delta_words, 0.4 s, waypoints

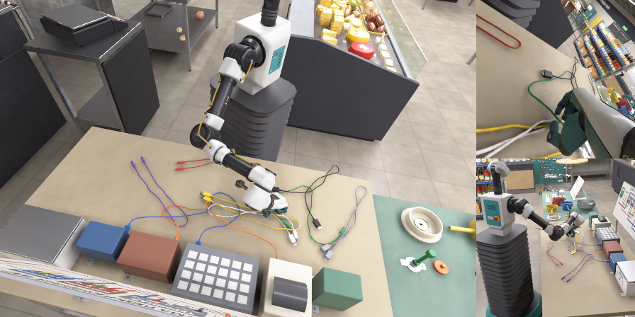R 196 899 505, 12 99 -13, 74 0 67, 5, tips 18 32 107, 18 61 108, 7 43 74, -10 40 66, -21 39 59. Base. Camera 910, 5 75 66, 100 -7 0

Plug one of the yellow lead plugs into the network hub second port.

R right 0 tipaway 0 close 5t500505500i501494500m500501500r500500500l500500499 B500500500
